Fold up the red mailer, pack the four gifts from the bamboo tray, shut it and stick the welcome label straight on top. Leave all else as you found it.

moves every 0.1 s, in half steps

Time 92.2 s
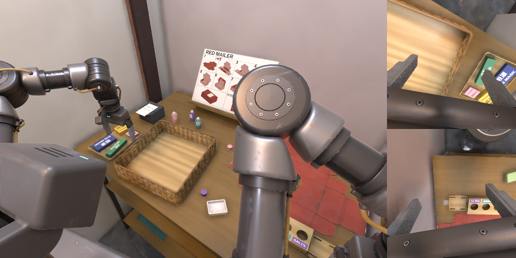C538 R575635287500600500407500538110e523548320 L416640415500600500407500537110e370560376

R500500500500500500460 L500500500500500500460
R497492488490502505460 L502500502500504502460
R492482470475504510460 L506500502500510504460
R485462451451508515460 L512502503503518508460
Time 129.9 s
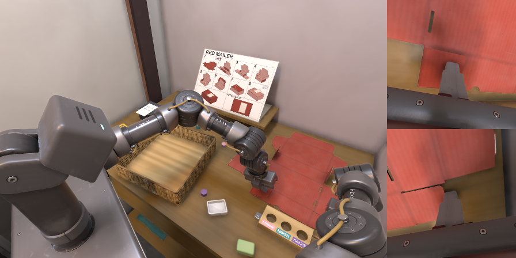C538 R611691341505600506578500437000e564606294 L561688381535593508576477439000e488602405

R498504504
R494502506
R495492508
R495478508
R493466509
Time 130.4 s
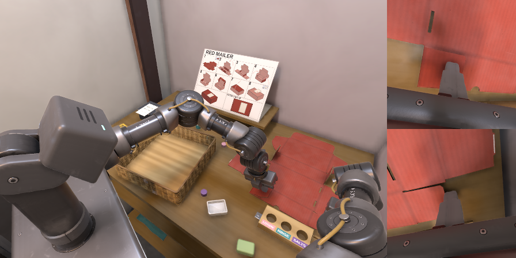C538 R611689341505600505578499437000e564605294 L561688381535593508576477439000e488602405

R491462511502500504500
R485462515507500510500
R477462522511500515500
R466466532518500523500
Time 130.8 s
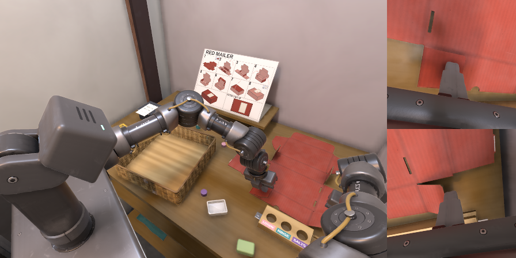C538 R609682343502600508577504437000e564600293 L561688381535593508576477439000e488602405

R455474541522498527500
R445488548515498521500
R447496546
R447506546502500504500
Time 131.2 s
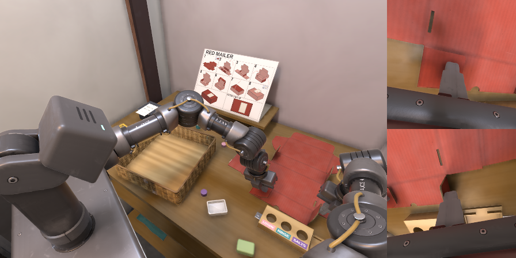C538 R598677351488597519576521439000e565598292 L561688381535593508576477439000e488602405

R451518543
R457534539
R464546533
R476552524
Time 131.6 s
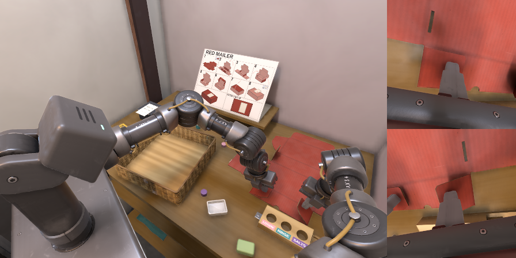C538 R588683359487597519576522439000e564602294 L561688381535593508576477439000e488602405

R485550515
R495534508
hold
hold
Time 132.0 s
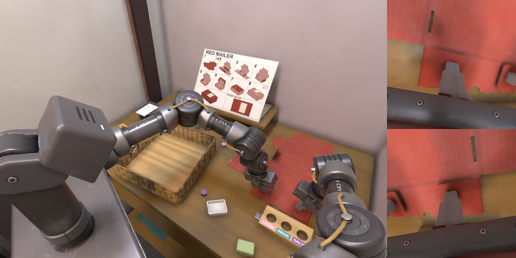C538 R586689361487597520576522439000e563606296 L561688381535593508576477439000e488602405

R502502502 L500514500
R504482500 L498492502
R506458498 L496464504
R510428493 L495428508
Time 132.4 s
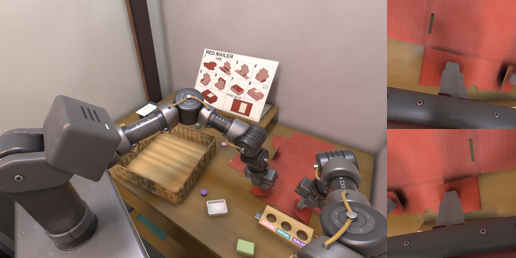C538 R587684361487597519576522439000e564603295 L561684382534594508576478439000e487600405

R506414494 L489408509
R506420494 L488414507
R504442496 L492436507
R504472498 L498466502
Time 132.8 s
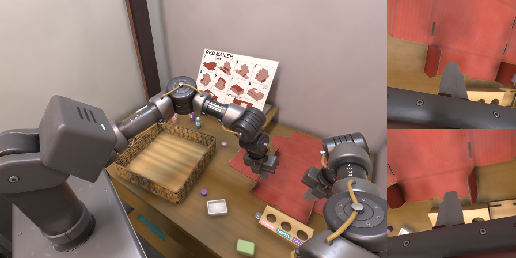C538 R588669360487597520576522439000e563594294 L559669383534594508576477439000e484590407

hold
R502500498 L500500500
hold
hold
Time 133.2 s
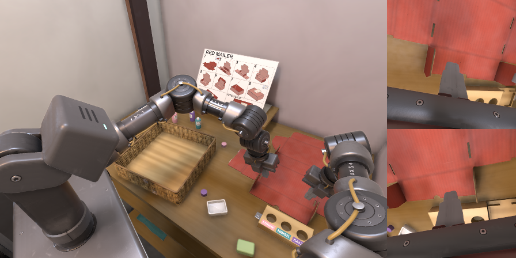C538 R588669359487597519576523439000e562593294 L559668383534594508576478439000e484589407

hold
R502504524499500490540 L486502495502500504500
R503506548501502480540 L469502488507500508500
R503512578500502468540 L453502481511502513500e507478481
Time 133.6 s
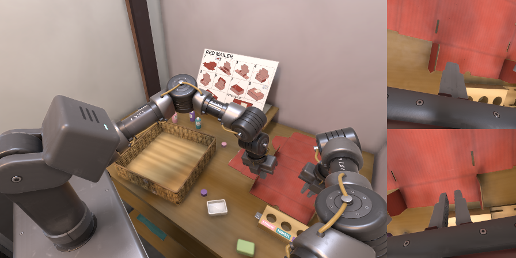C538 R589670365495598519577516438019e560593298 L555668382531595511577482438000e484588406

R506520590499504462540 L440502478513500517500e508464471
R503550576500502468540 L434506474515500519500e511452457
R503578550500502478539 L436512476515500519500e511452453
R505588522 L457528483511500513500e514480465
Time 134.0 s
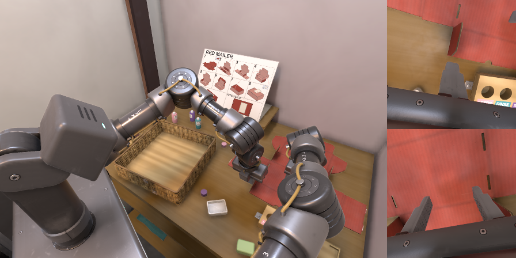C538 R590681379514597519578501437077e551600311 L543670377520596520577497437000e486580399

R505576508 L479540491505500508500e515510483
R504556500500500498500 L494550502
R498538502 L500548506500500502500
R498528500 L502542504
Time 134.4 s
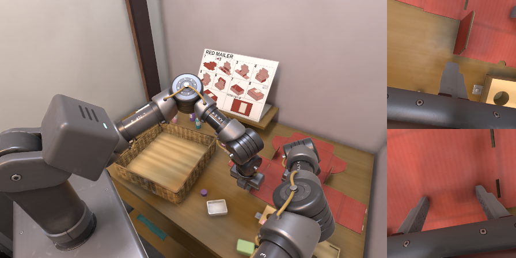C538 R590690379515597519578500437079e550608313 L541679377517596521578500437000e488584397

R498528500 L504532502
R500530500 L504520502
L504510504
hold
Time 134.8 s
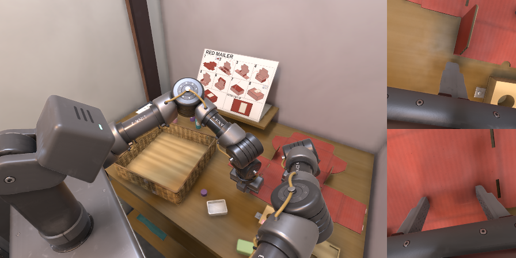C538 R590690379516597520578500437079e549609313 L541682377517596522578500437000e489587397

hold
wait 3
L508504505
L509506507
hold
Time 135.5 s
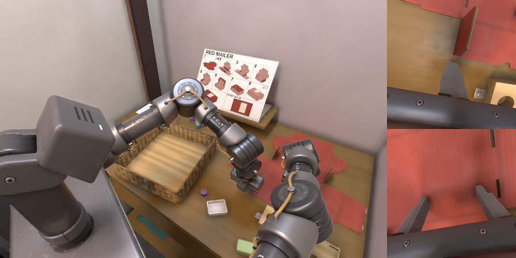C538 R590690379516597520578500437079e549609313 L542683378517596522578500437000e490587397

hold
hold
L513490513500500498500
R498530500 L524478524498500494500
L528468532497500492500
